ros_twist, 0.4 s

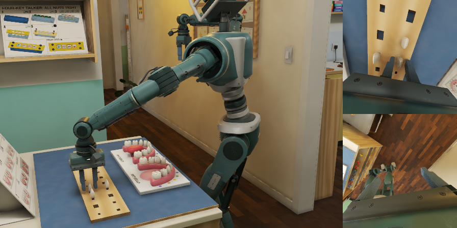R 335 -344 1165, 0 0 -100, 0 -100 0, 110. L 343 643 827, 1 -1 -100, 73 69 0, 29. Base. Camera -327 1579 1371, 35 -90 -26, -93 -36 -2

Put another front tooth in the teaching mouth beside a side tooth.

right_twist: {linear: {x: 0.000, y: 0.000, z: 0.000}, angular: {x: 0.00, y: 0.00, z: 0.00}}
right_gripper: {position: 0.110}
left_twist: {linear: {x: 0.001, y: 0.000, z: -0.008}, angular: {x: 0.00, y: 0.00, z: 0.00}}
left_gripper: {position: 0.029}
cmd_vel: {linear: {x: 0.000, y: 0.000}, angular: {z: 0.000}}
